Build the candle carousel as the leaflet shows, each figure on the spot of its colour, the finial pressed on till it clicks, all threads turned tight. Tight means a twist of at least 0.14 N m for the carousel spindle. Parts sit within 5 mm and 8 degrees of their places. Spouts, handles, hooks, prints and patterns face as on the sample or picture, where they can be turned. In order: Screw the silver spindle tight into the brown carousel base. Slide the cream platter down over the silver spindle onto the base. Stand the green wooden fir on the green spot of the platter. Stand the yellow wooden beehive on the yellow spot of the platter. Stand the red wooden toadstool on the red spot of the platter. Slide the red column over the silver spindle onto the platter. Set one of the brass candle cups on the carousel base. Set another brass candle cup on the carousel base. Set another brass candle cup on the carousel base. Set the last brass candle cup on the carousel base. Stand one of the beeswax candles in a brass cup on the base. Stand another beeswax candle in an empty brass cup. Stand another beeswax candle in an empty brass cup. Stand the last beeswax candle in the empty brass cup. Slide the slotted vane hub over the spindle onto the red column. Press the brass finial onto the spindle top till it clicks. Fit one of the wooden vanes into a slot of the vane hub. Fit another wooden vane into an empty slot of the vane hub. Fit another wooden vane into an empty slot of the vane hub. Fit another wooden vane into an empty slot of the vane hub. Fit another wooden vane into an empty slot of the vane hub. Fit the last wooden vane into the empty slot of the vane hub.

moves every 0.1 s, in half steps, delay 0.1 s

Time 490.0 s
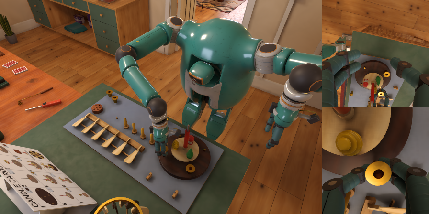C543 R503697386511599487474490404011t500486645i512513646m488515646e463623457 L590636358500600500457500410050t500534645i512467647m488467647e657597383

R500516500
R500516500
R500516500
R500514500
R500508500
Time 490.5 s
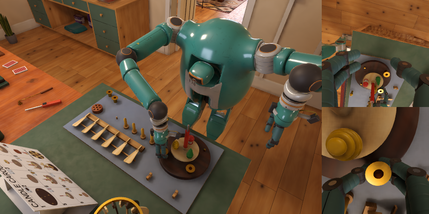C543 R503702386510599487474490404011t500486645i512513646m488515646e463625457 L590636358500600500457500410050t500534645i512467647m488467647e657596383

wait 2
Rt500504499i500496499m500496499
Rt500499500i500499500m500499500
R499498499t500499500i500502500m500502500
Rt500498500i500503500m500503500
R500498500t500497500i500504500m500504500
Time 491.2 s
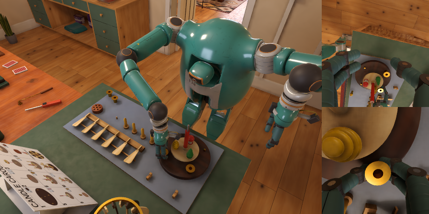C543 R503702386510599487474490404015t500484645i512515647m488517646e463625457 L590636358500600500457500410050t500534645i512467647m488467647e657597383

Rt500492500i500510500m500508500
Rt500484500i500517500m500515500
Ri500514500m500512500
hold
Rt500495500
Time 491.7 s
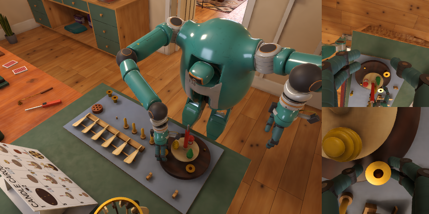C543 R503702386510599487474490404045t500468645i512531647m488531646e463625457 L590636358500600500457500410050t500534645i512467647m488467647e657596383

R500496500
R500478500e497480500
R499456501
R490444513t500501500
R482440527501500501500
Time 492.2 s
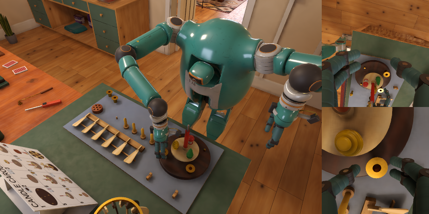C543 R503695386510599487474490404049t500466645i512532647m488532646e462622457 L590636358500600500457500410050t500534645i512467647m488467647e657597383

R465450550
R451462570503500503500
R441476580504500501500e447472571
R440484581504500501500e451474575
R440490581506500503500e457480578
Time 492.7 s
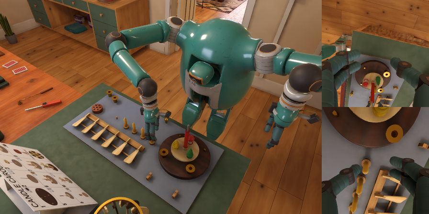C543 R489684405508599488474491404048t500467645i512532647m488532646e448612475 L590636358500600500457500410050t500534645i512467647m488467647e657597383

R442494583e461486580
R440496584504500501500e466486584
R440498584506500503500
R440494581
R440498581503500503500
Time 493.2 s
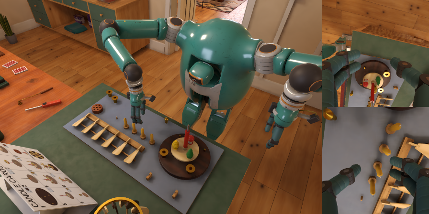C543 R473682428506599492474494404048t500467645i512532647m488532646e439608499 L590636358500600500457500410050t500534645i512467647m488467647e657597383

R440504581504500504500
R441508580506500503500
R441516580
R441522580503500503500e505486581
R440524578504500504500
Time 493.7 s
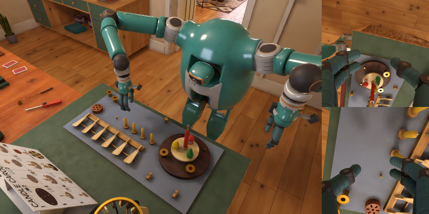C543 R456686451504600495474496404048t500467645i512532647m488532646e438605523 L590636358500600500457500410050t500534645i512467647m488467647e657597383

R441524577
R441526580504502501500
R441526580504502504500
R444524574
R450522568503500503500
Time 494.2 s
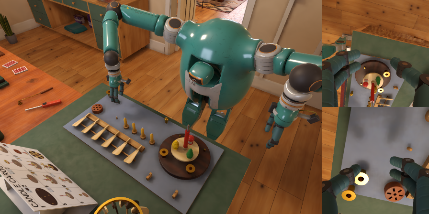C543 R441692473501600498473499404048t500467645i512532647m488532646e443603542 L590636358500600500457500410050t500534645i512467647m488467647e657597383

R460518553
R473512533
R486506517501500501500
hold
hold
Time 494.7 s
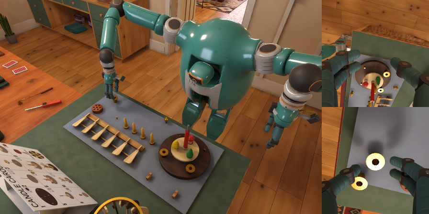C543 R434695482500600500473500404048t500467645i512532647m488532646e445602547 L590636358500600500457500410050t500534645i512467647m488467647e657597383

hold
hold
R501514501503500500500
R500530503
R500538503
R500540500t500504500i500495500m500496500
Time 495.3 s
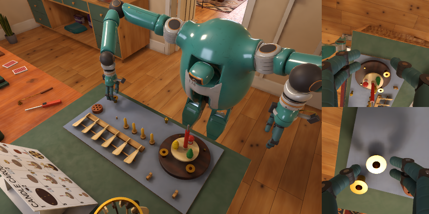C543 R434699482500600501474501404048t500467645i512532647m488532646e444603546 L590636358500600500457500410050t500534645i512467647m488467647e657597383

R500534500t500505500m500495500
R501522501i500495500
R500510500t500505500i500495500m500495500
Rt500505500i500495500m500495500
Ri500495500m500495500
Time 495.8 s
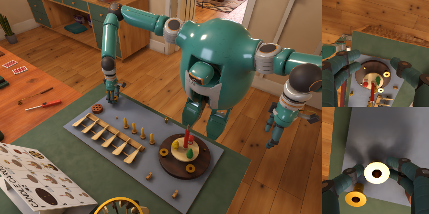C543 R434706482500600501474501404034t500474645i512525647m488525646e442606543 L590636358500600500457500410050t500534645i512467647m488467647e657597383

Rt500504500i500495500m500495500
Rt500504500i500495500m500495500
Rt500504500i500495500m500495500
Rt500504500i500495500m500495500
Rt500504500i500495500m500495500
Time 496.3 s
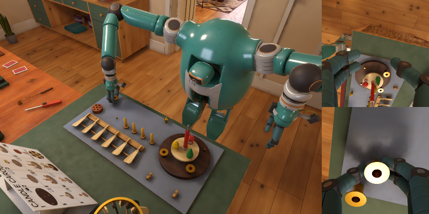C543 R434706482500600501474501404021t500480645i512518647m488518646e442606543 L590636358500600500457500410050t500534645i512467647m488467647e657597383

Rt500504500i500495500m500495500
Rt500504500i500494500m500495500
Rt500505500i500494500m500495500
Rt500501500i500498499m500499500
Rt500505498i500496498m500497499
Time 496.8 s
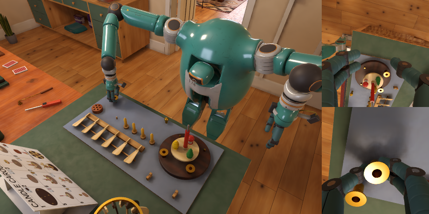C543 R434706482500600501474501404014t500483646i512513648m488514647e442606543 L590636358500600500457500410050t500534645i512467647m488467647e657597383

Rt500509496i500493496m500494497
Rt500511495i500492496m500492496
R500492500t500510496
R503482497t500510496i500491497m500492497
R518470487500498500500
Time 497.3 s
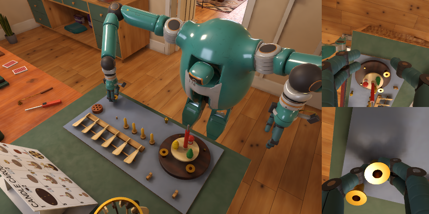C543 R434704482500600501474501404011t500484645i512513646m488513646e443606544 L590636358500600500457500410050t500534645i512467647m488467647e657597383

R536464474500494500500
R556468457500492500500e491494475
R574474444500490500500 Le499496501
R580476438499490501500
R580476438497490500500
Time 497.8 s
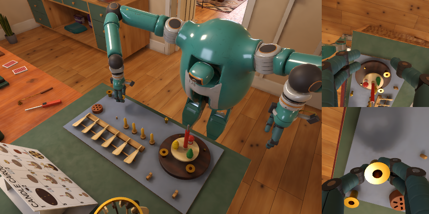C543 R451695469499600500481500402011t500484645i512512646m488513646e440605536 L590636358500600500457499410050t500534645i512467647m488467647e658596383

R583482441499490499500
R581478440499490499500
R580478438499490499500
R580478438499488499500
R581478440497488500500
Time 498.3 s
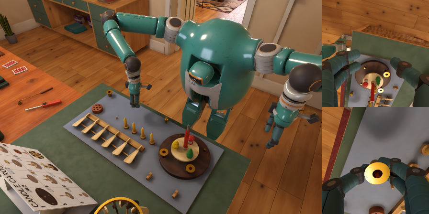C543 R473690452500600499491499400011t500484645i512512646m488513646e437609514 L590636358500600500457500410050t500534645i512467647m488467647e657596383

R581478440497490500500e509500405
R579478440499490499500
R580478438499490499500
R580478438497490500500
R580478438497490500500
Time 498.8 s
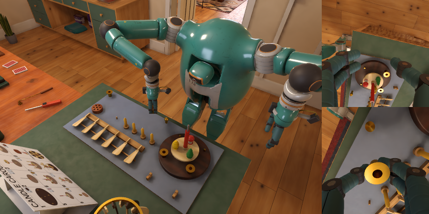C543 R495684435500600496501496400011t500484645i512512646m488513646e443609487 L590636358500600500457500410050t500534645i512467647m488467647e657596383

R580478438497488500500
R580478438497488500500e553490412
R581478440499490499500e557488416
R581478440499490499500e563492422
R580478438497490500500e566494427
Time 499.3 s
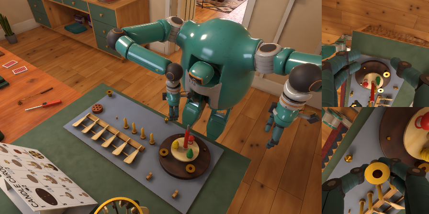C543 R518678418501600495511495401011t500484645i512512646m488513646e457608463 L590637358500600500457500410050t500534645i512467647m488467647e657596383

R579478437497490500500e570492434
R580492438497490500500e571502438
R580502438496488499500e576508443
R576526443497490497500e573522448
R569546447497492497500
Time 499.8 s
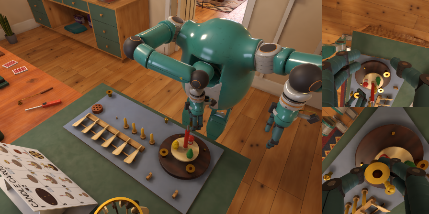C543 R540677400502600493521493402011t500484645i512512646m488513646e478609446 L590636358500600500457500410050t500534645i512467647m488467647e657596383

R558564456497492500500
R543570464497494500500
R525562480
R510544493499498499500
R503522497
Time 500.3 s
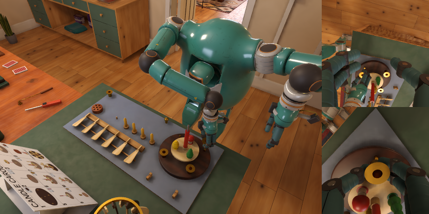C543 R550693392502600493525492404011t500484645i512512646m488513646e490620440 L590636358500600500457500410050t500534645i512467647m488467647e657596383

hold
hold
hold
R499510499497500500500
R497520497
R499522499499500499500
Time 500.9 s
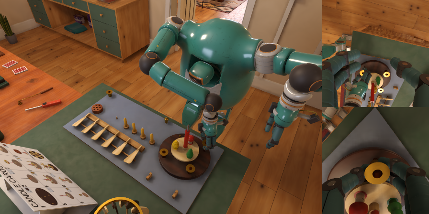C543 R550696392502600491526491404011t500484645i512512646m488513646e490622441 L590636358500600500457500410050t500534645i512467647m488467647e658596383

R500518500
R500518500
R500518500
R500512500
hold
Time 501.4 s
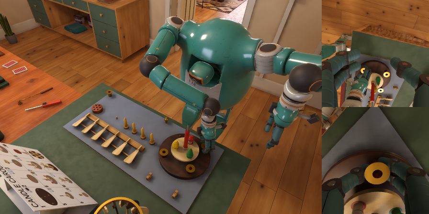C543 R550701392503600491526490404011t500484645i512512646m488513646e490625441 L590636358500600500457500410050t500534645i512467647m488467647e658596383

hold
Rt500507498i500494498m500494498
Rt500502499i500498499m500498499
Rt500499500i500501500m500501500
Rt500498500i500502500m500502500
Rt500497500i500503500m500503500
Rt500496500i500504500m500504500
Rt500488500i500515499m500513500
Rt500486500i500517499m500515500
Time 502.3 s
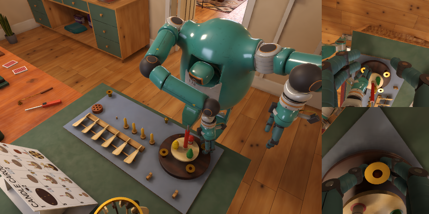C543 R550701392503600491525490404020t500480645i512517647m488518646e490625441 L590636358500600500457500410050t500534645i512467647m488467647e658596383

Ri500513500
Rm500507500
hold
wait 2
R500498500
hold
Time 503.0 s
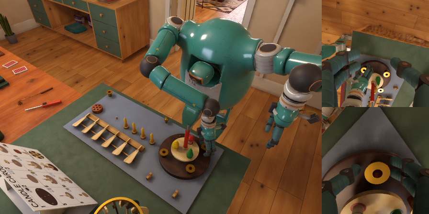C543 R550701392503600491525490404048t500467645i512532647m488532646e490625441 L590636358500600500457500410050t500534645i512467647m488467647e658596383

hold
hold
R500498500
hold
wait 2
R500478500e499480499
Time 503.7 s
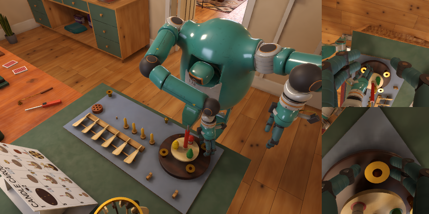C543 R550701392503600491525490404048t500467645i512532647m488532646e490624441 L590636358500600500457500410050t500534645i512467647m488467647e658596383

R499454501
R493438507
R482434516501496501500
R462432530501492501500
R445436544501490501500
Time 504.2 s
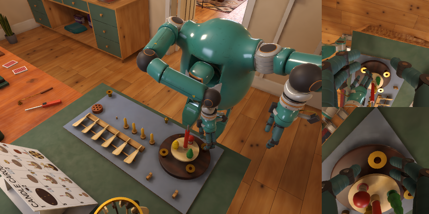C543 R548688394503600491527490404048t500467645i512532647m488532646e486617442 L590636358500600500457500410050t500534645i512467647m488467647e658596383

R433452554501486501500e426462545
R424470560503484500500e423472553
R421490563503484500500
R421504563503486500500
R421512563501486501500
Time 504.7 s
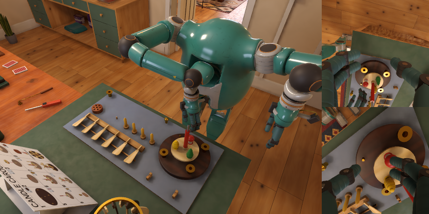C543 R527678410504600492540491409048t500467645i512532647m488532646e462609458 L590636358500600500457500410050t500534645i512467647m488467647e658596383

R420512565503484503500
R420514565503484503500e440496578
R420514565501484501500
R420514565501484501500
R420514565503484503500
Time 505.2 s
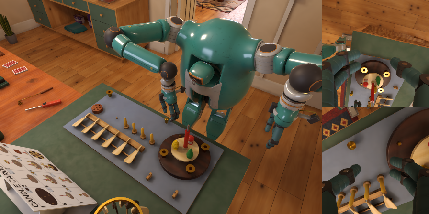C543 R505681428503600494553493416048t500467645i512532647m488532646e445609482 L590636358500600500457500410050t500534645i512467647m488467647e658596383

R421514563503484503500
R420514562501484501500
R420514562501484501500e478488602
R421514563501484501500
R421512563501484501500
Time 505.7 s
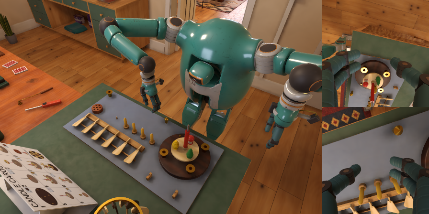C543 R485684444503600495565495424048t500467645i512532647m488532646e439608504 L590636358500600500457500410050t500534645i512467647m488467647e658596383

R421512563501484501500
R420514562503484503500
R420514562501484501500
R421514563501484501500
R421514563501484501500
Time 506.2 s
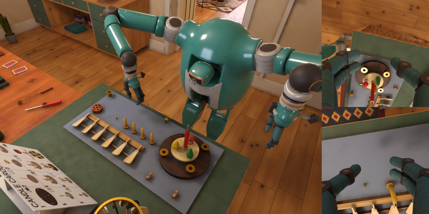C543 R461688464502600497577496436048t500467645i512532647m488532646e440604535 L590636358500600500457500410050t500534645i512467647m488467647e658596383

R419514563501484501500
R420514562500484503500
R421514563500484503500
R421512563503484503500
R421512560503484503500
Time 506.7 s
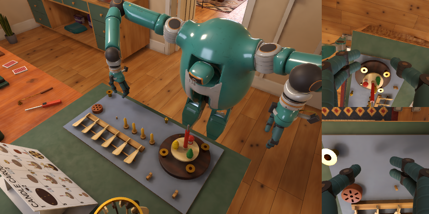C543 R439692482501600499585498448048t500467645i512532647m488532646e447600550 L590636358500600500457500410050t500534645i512467647m488467647e658596383

R430512555500486503500
R445510542500490503500
R464506529501492501500
R482504513
hold
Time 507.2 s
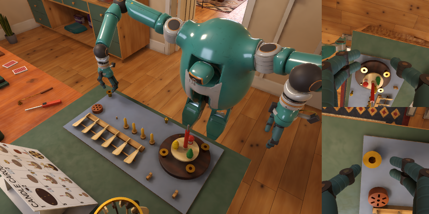C543 R424695494500600500590500457048t500467645i512532647m488532646e449599554 L590636358500600500457500410050t500534645i512467647m488467647e658596383

R500500500
hold
R500502500
R500514503
R501530504
R500540503
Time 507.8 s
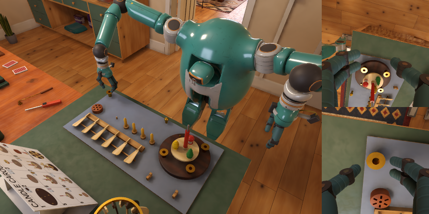C543 R424697495500600500590500457048t500467645i512532647m488532646e448600553 L590636358500600500457500410050t500534645i512467647m488467647e658596383

R499542501t500504500i500496500m500496500
R500534500i500495500m500495500
R501522499t500504500i500495500
R500510500t500504500i500495500m500495500
Rt500504500i500495500m500496500
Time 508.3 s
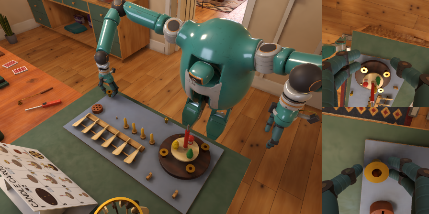C543 R424705495500600500590500457040t500470645i512528647m488528646e446603551 L590636358500600500456500410050t500534645i512467647m488467647e658596383

Rt500504500i500495500m500496500
Rt500504500i500495500m500496500
Rt500504500i500495500m500496500
Rt500504500i500495500m500496500
Rt500504500i500495500m500496500
